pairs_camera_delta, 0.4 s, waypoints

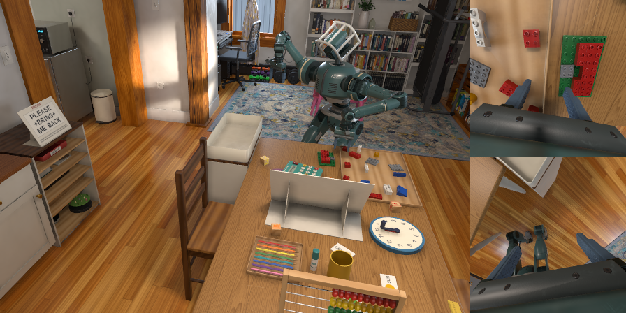R 294 -538 2400, -1 87 49, -61 -40 68, 110. L 630 -51 2033, -1 87 49, -93 -19 32, 65. Base. Camera 1768, 1 -87 -49

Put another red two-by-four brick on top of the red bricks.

R: position x=+0 y=+0 z=+0 | L: position x=+97 y=-9 z=+22 rotation rx=-0.1 ry=+23.3 rz=+12.8 grip=+13
